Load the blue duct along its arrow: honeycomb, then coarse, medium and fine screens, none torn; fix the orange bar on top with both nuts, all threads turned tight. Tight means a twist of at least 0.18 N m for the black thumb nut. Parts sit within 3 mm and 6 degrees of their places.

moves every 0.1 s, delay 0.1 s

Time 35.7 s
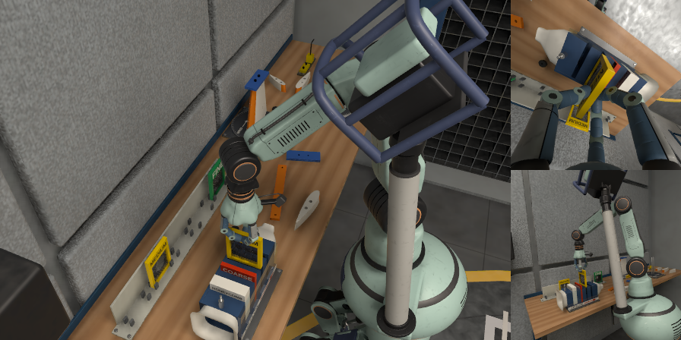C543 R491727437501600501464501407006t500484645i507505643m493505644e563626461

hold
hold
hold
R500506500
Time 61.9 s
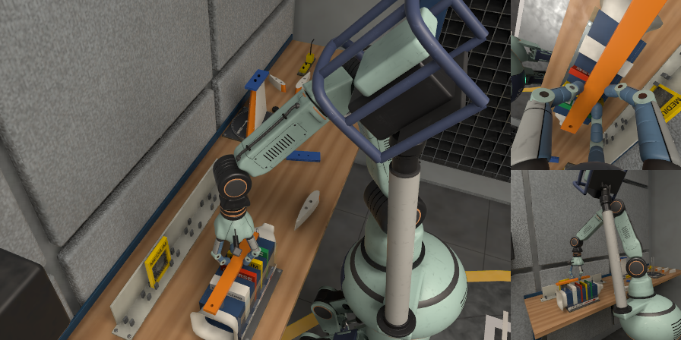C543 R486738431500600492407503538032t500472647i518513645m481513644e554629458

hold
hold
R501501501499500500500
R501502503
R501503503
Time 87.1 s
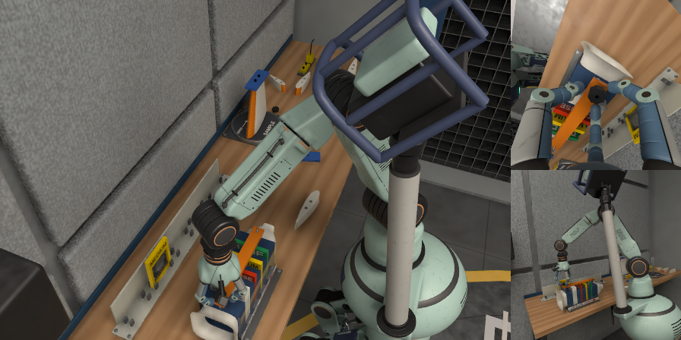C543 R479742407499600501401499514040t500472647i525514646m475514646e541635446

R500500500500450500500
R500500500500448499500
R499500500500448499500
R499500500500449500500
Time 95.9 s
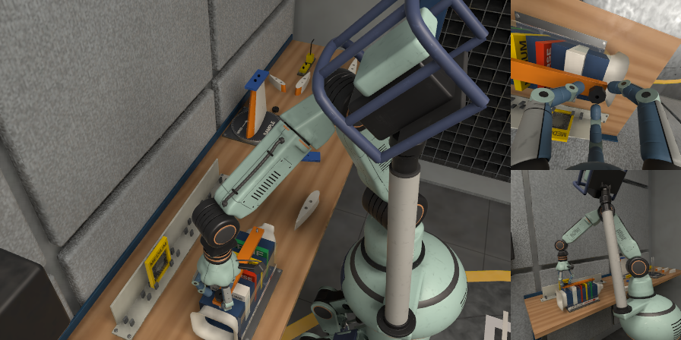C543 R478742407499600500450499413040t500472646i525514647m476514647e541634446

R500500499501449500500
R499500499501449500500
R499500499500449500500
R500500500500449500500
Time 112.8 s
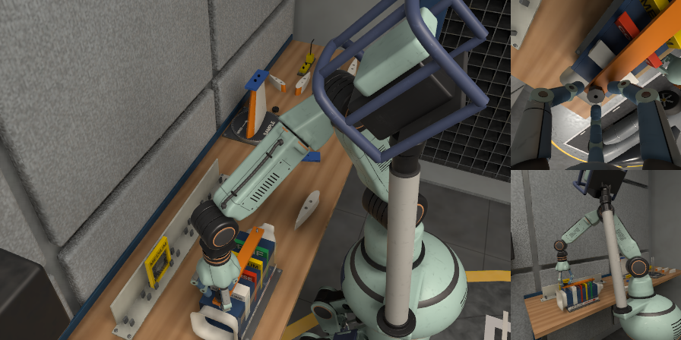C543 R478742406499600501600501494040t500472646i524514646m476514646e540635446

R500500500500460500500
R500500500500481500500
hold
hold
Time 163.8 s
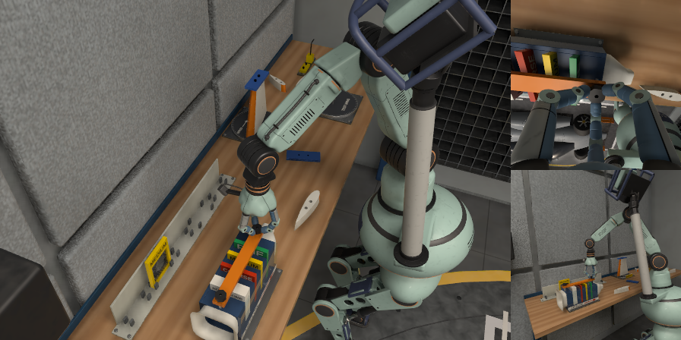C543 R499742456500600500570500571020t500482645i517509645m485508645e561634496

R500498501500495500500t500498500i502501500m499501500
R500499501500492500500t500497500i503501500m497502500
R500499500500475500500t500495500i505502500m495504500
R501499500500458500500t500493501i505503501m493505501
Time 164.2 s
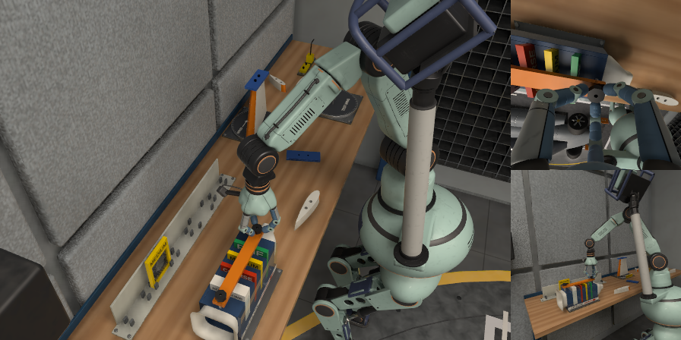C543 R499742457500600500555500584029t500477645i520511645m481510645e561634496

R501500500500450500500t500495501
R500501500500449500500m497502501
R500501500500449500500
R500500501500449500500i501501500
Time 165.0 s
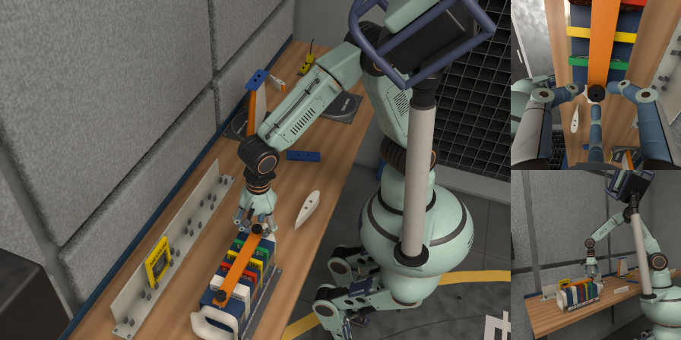C543 R499742457500600501418499557040t500472646i524514646m476514647e561634496

R500500500499449500500
R500500500500449500500
R499500500500449501500
R499500500500449500500
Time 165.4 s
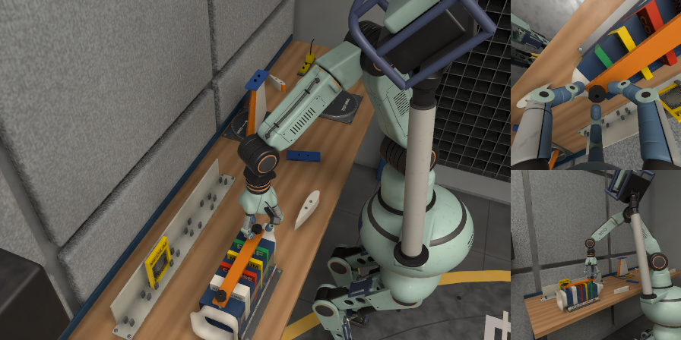C543 R499742457499600500401499484040t500472646i524514646m476514647e561634496

R500500500500449500500
R500500500500449500500
R500500500500450500500
R499500500500449500500
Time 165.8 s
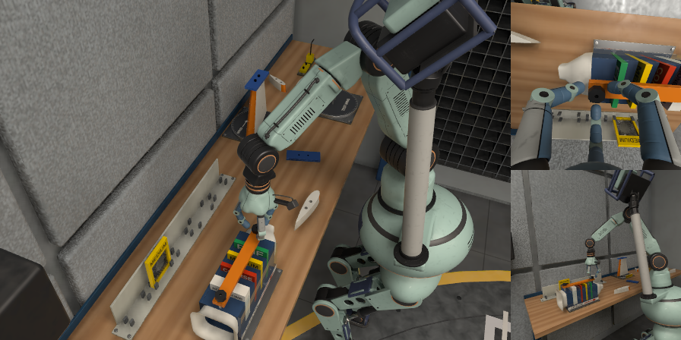C543 R499742457500600500440500420040t500472646i524514646m476514647e561634496

R499500500500448500500
R500500500500449500500
R500500500500449500500
R500500500500449501500
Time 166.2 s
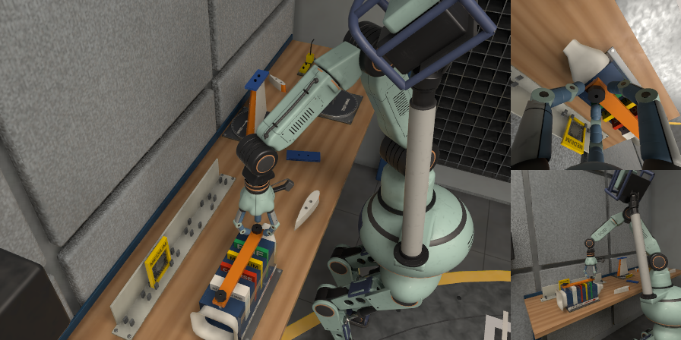C543 R499742457500600500514500401040t500472646i524514646m476514647e561634496

R500500499500449501500
R500500499500449500500
R500500500500448500500
R500500500500449500500
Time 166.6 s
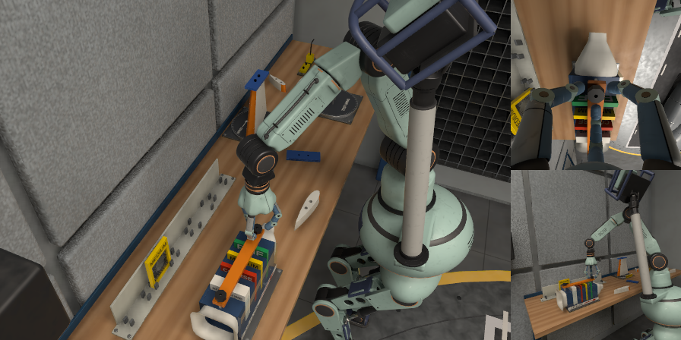C543 R499742457500600500579500439040t500472646i524514646m476514647e561634496

R501500500500449500500
R501500499500448500500
R500500499500449500500
R500500500500452500500
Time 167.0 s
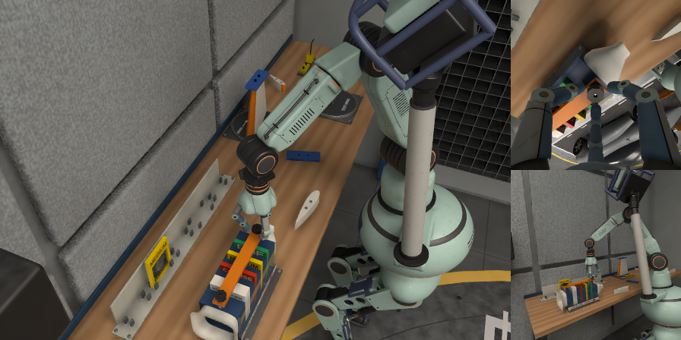C543 R499742457500600501599500512040t500472646i524514646m476514647e561634496

R500500500499470500500
R500500500499490500500
hold
hold
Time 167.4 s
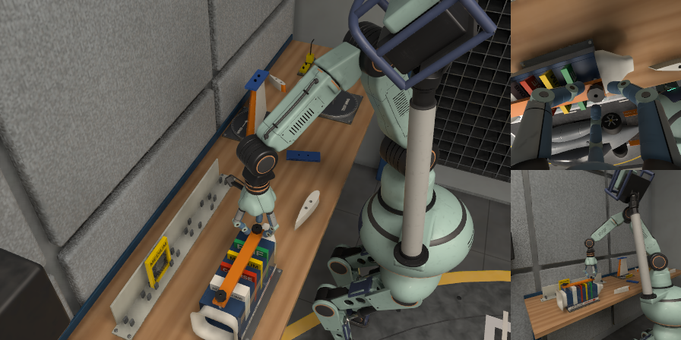C543 R499742457500600500593500538040t500472646i524514646m476514647e561634496

Rt500510500i491494500m509495500
Rt500508497i490494496m510494496
R500500500500501500500t500503500i497498500m503498500
R500500500500503500500t500502500i499500500m502499500
R500499500500509500500t500513495i484491492m516491492
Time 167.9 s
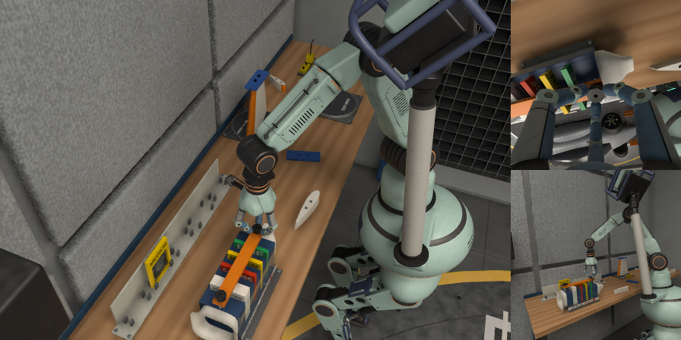C543 R499742457500600500593500536026t500479646i519511646m482511646e561634496

R500499500501516500500t500525486i469482478m531482478
R500500500501529500500t500524486m530482478
R499499500500541500500t500521488i474485482m525484481
R499499501500547500500t500522487i473484480m526483480
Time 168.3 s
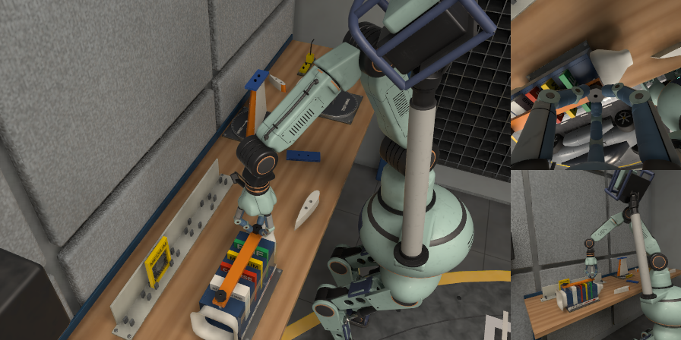C543 R499742457500600500600500503020t500482645i516509645m486510645e561634496

R499499501501548500500t500525485i470482476m529481476
R500499501501547500500t500528483i467480473m532479472
R500499501500547500500t500529481i466479470m534478469
R500499501500547500500m534478470
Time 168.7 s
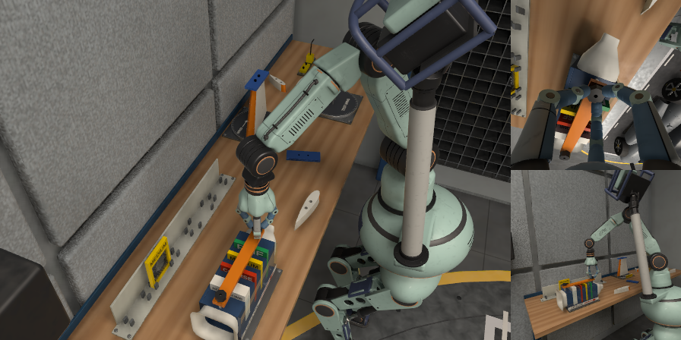C543 R499742457500600500578500437020t500482645i515510645m485510645e561634496

R500499501500548499500
R500499501501548499500
R500499501501547500500
R500499501501547500500
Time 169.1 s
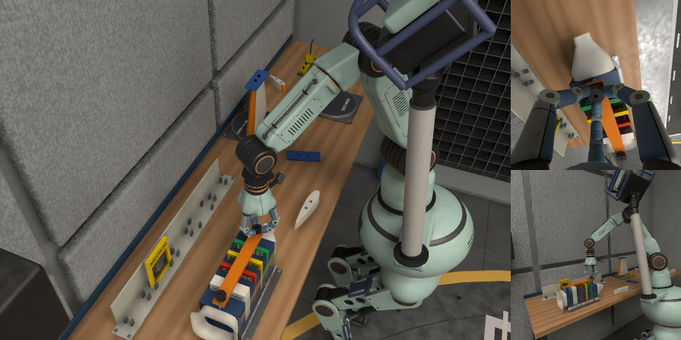C543 R499742457501600500517500401020t500482645i515510645m486510645e560634496

R501499501500548500500
R501499501500548499500
R501499501500547499500
R501499501501547500500
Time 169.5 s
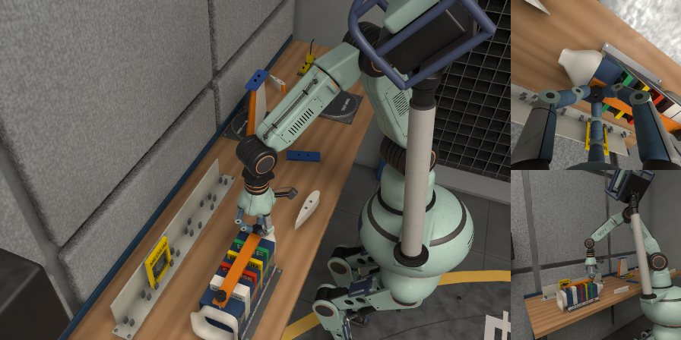C543 R499742457501600500455500410020t500482645i515510645m486510645e561634496

R501499501501547500500i467478471m533477470
R501499501500548499500
R501499501500547499500
R502499501500547500500
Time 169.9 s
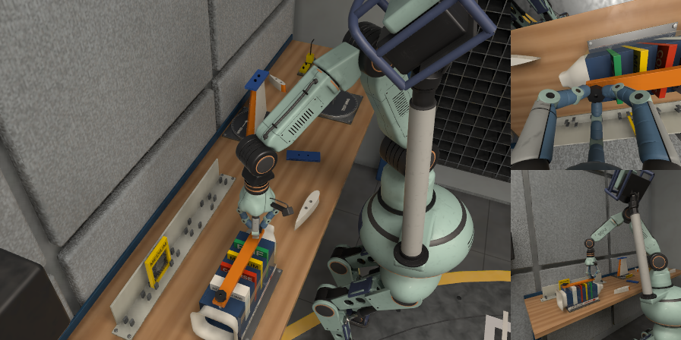C543 R499742457501600500405501470020t500482645i515510645m486510645e561634496

R502499500500548500500
R502499500500547499500
R501499500501547499500
R501499500501547499500
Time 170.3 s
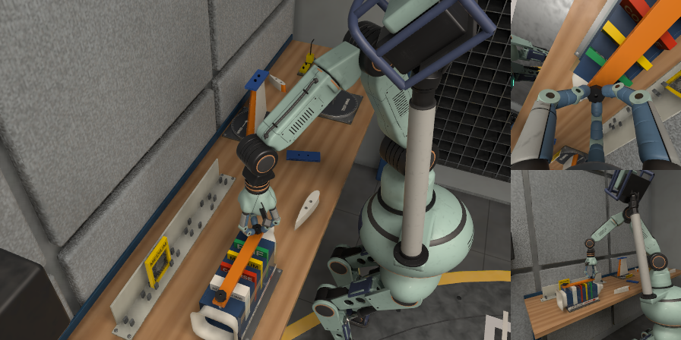C543 R499742457500600499408501540020t500482645i516509645m486510645e561634496

R501499499500547500500t500527484i468480474m529477474
R501499499500548500500t500522488i473483481m523479481
R501499499500548500500t500525485i469483476m525477477
R500499499500548500500t500528482i465482472m528475473
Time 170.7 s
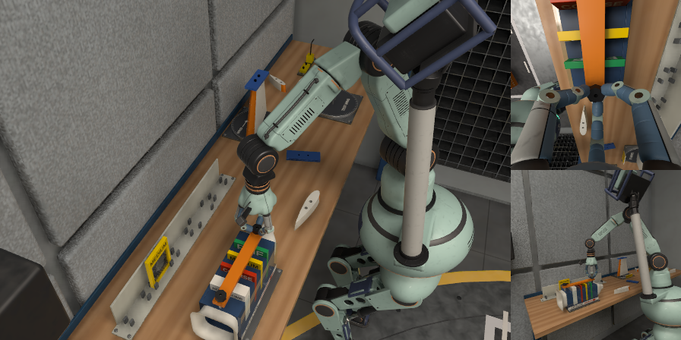C543 R499742457500600500457500590020t500481645i518506645m487511645e561634496

R499499498500545500500t500530481i461483469m529474471
R498499498500534500500i460485469m527474473
R497499499500523500500t500529481i459487469m525473473
R499500500500496500500i458488469
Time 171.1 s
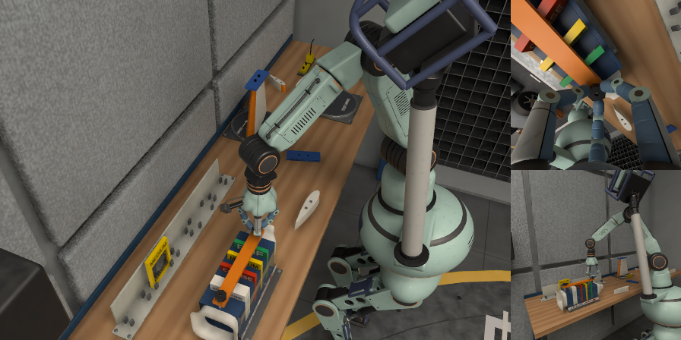C543 R500742457500600500513500599020t500482645i521503645m491511644e561634496

Ri457489469m523472474
hold
hold
hold
R499499500t501523487i466487477m522481481
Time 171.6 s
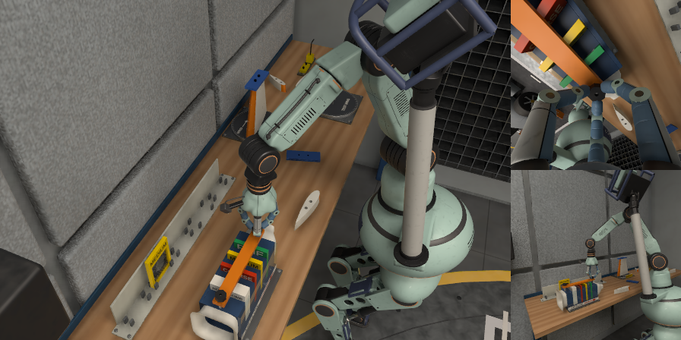C543 R500742457500600500506500600021t500481645i521505645m489509644e561634496

R499498500t500508496i487496495m507492495
Rt500499500i500501500m499501500
R499496500t500497500i502502500m498501500
R499491500t500496500i503503500m496502500
R500485500t500488500i508509500m486506501
R500476500t500489501i506509501m486506502
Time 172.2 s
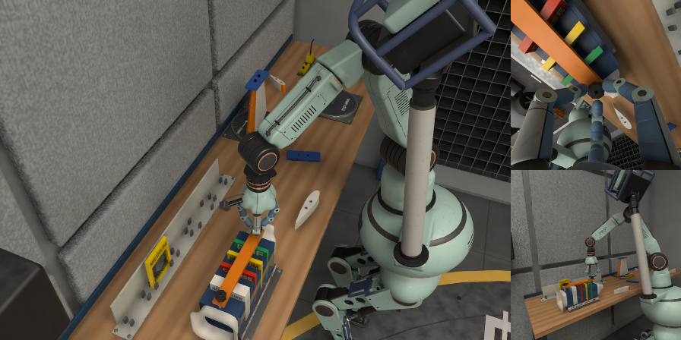C543 R499739457500600500506500600028t500477645i524507646m485511644e562633497

R500468500t500493501
R500465499
R500468500i500502500m498500500
R500476500m498500500
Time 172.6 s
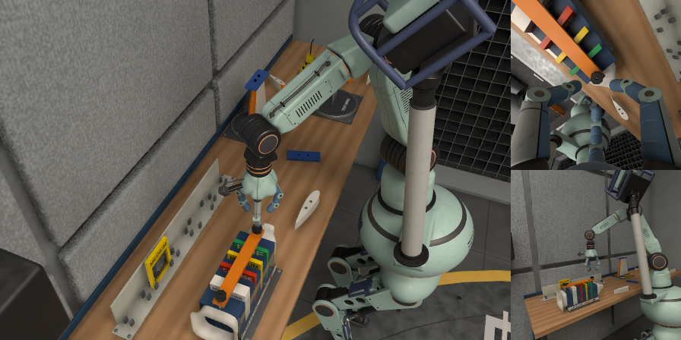C543 R500724457500600500506500600049t500467646i529515646m473516646e568631499

R500484500
R500492500
hold
hold
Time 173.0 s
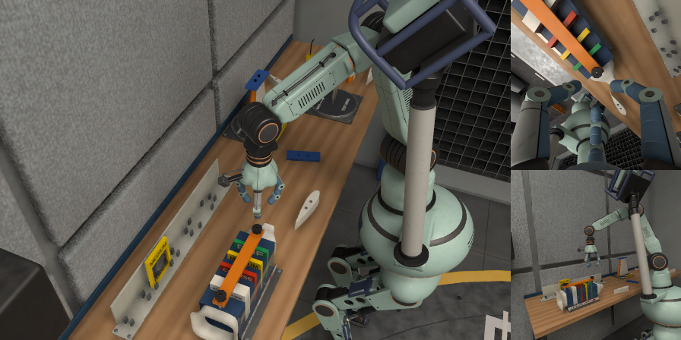C543 R500720457500600500506500600050t500467646i528516646m471516646e569630500

hold
hold
hold
hold
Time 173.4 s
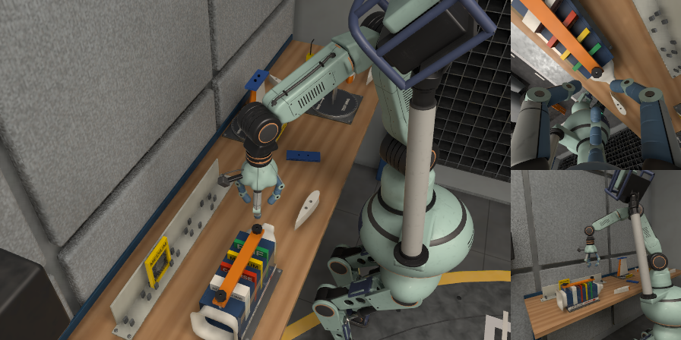C543 R500720457500600500506500600050t500467646i528516646m471517646e569630500

hold
hold
hold
hold
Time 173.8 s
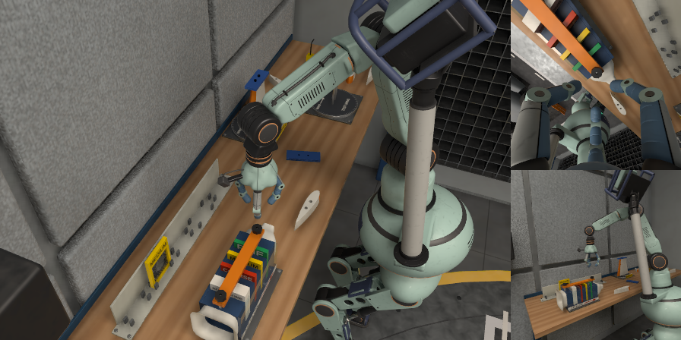C543 R500720457500600500506500600050t500467646i528516646m471517646e569630500

done
